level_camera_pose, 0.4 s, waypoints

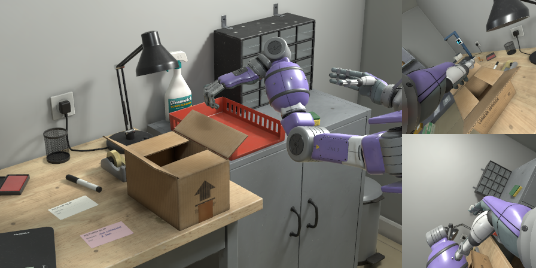R 374 641 1788, -98 -17 2, 1 8 100, 96, tips 15 -12 123, 21 106 124, 4 106 125, -13 107 122. L 47 723 1774, -27 96 -6, 93 28 25, 0, tips 64 -96 80, 23 -80 105, 5 -84 111, -14 -78 105. Camera 998, -1 41 91, 100 2 0
R593660697402483502501508600096t500500500i500500500m500500500r500500500 L512681693473596494593528525000t500500500i500500500m500500500r500500500

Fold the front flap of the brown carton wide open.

R594660697 L513674683473596493593528525000
